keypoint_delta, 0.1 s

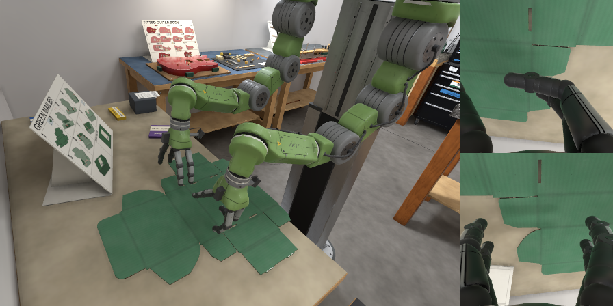R -131 532 671, -9 98 -17, 60 -9 -80, 126, tips 19 -74 147, 18 74 147, -18 74 147, -18 -74 147. L 24 534 461, -19 98 -3, 60 8 -80, 60, tips 18 -27 119, 18 -104 128, -18 -104 128, -18 7 146. Base. Camera 611, 5 56 83, 100 -9 0

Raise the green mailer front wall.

R500500500t500500500i500500500m500500500r500500500 L500500500498500503503500496t500497486i500500500m500500500r500483491 B500499500
